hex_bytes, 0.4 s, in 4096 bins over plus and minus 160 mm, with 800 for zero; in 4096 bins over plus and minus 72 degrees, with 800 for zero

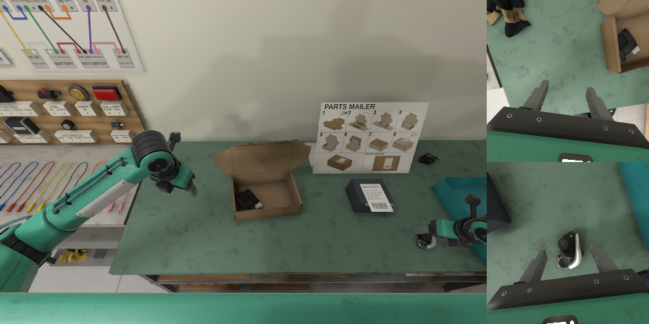R 632 689 260, 7 95 30, 98 0 -22, 76. L -186 537 340, 6 99 16, 95 0 -32, 67. Base. Head 0 50. Camera 738, 0 77 64, 100 0 0

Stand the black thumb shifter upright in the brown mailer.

7A08019098008008004E67FA7FF7FD80080080064D800800800800800
